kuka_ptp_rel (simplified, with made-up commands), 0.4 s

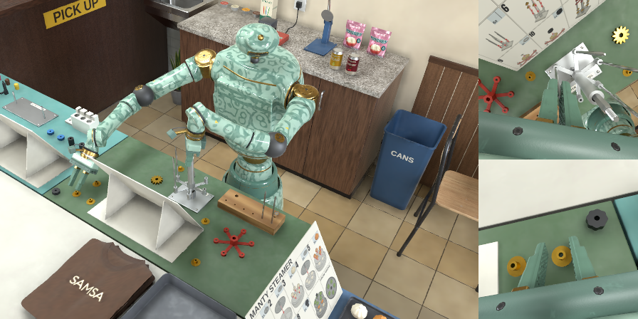R joints 75 35 -66 44 72 -44 23, 760 -394 49, 69 -1 -72, 0 -100 1, 30. L joints 94 11 -64 79 123 -130 60, 560 23 244, 11 -13 -99, -76 -65 0, 5. Torso joints 280. Base. Camera 1607 845 1356, -67 -39 -63, -54 84 6

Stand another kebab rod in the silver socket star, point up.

R: PTP_REL {A1 -0.03, A2 0.10, A3 0.00, A4 0.13, A5 0.00, A6 0.01, A7 0.05}
L: PTP_REL {A1 -3.47, A2 0.40, A3 -0.21, A4 1.53, A5 -4.22, A6 2.41, A7 -1.48}
L: GRIP(0.0)
